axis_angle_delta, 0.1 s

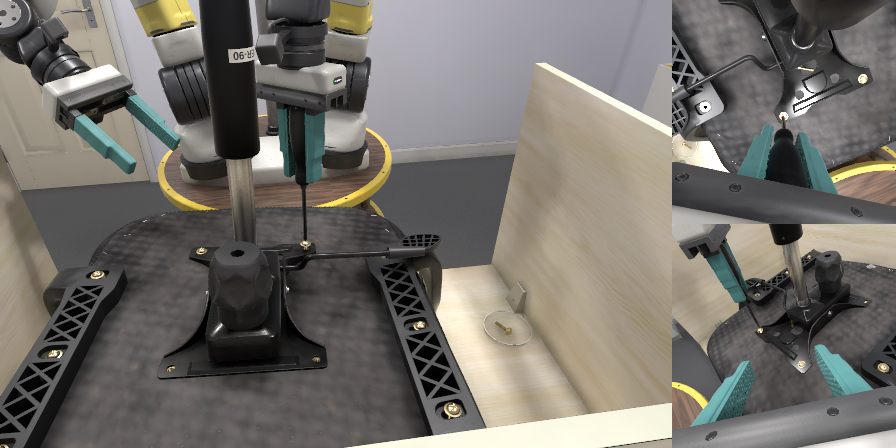R 434 -173 369, 47 68 -57, 82 -57 0, 74. L 498 43 352, 6 -4 -100, -64 -77 -1, 27. Camera 1071 21 645, -82 10 -56, 13 99 -2

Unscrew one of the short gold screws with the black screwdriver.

right position: 0.0 0.0 0.0
left position: -0.1 0.0 0.0; rotation: 0.05 -0.05 -1.00 26.6; gripper: 0.0
